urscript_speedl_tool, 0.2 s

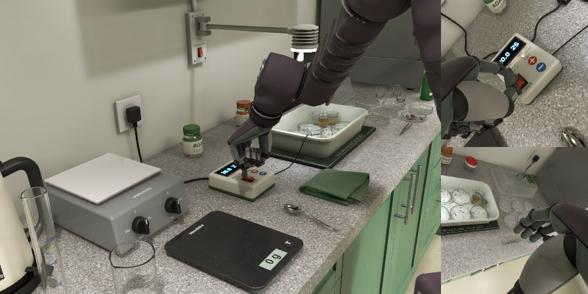R 490 180 1034, 0 100 0, -14 0 99, 114, tips 15 -24 137, 21 109 141, 4 109 141, -13 110 136, -28 111 118. L 73 427 861, 12 98 -14, 62 -19 -77, 0, tips 34 -89 105, 29 -117 140, 5 -32 67, -9 -30 61, -21 -30 56. Camera 499, -1 37 93, 100 4 0

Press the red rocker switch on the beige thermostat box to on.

speedl(in_tool([0.002, 0.004, 0.002, 0.00, 0.00, 0.00]), a=5) # right
rq_move(0) # right
set_thumb([0.000, 0.000, 0.000]) # right
set_index([0.000, 0.000, 0.000]) # right
set_middle([0.000, 0.000, 0.000]) # right
set_ring([0.000, 0.000, 0.000]) # right
set_little([0.000, 0.000, 0.000]) # right
speedl(in_tool([-0.001, 0.024, -0.074, 0.00, 0.00, 0.00]), a=5) # left
rq_move(255) # left
set_thumb([0.000, 0.000, 0.000]) # left
set_index([0.000, 0.000, 0.000]) # left
set_middle([0.000, 0.000, 0.000]) # left
set_ring([0.000, 0.000, 0.000]) # left
set_little([0.000, 0.000, 0.000]) # left
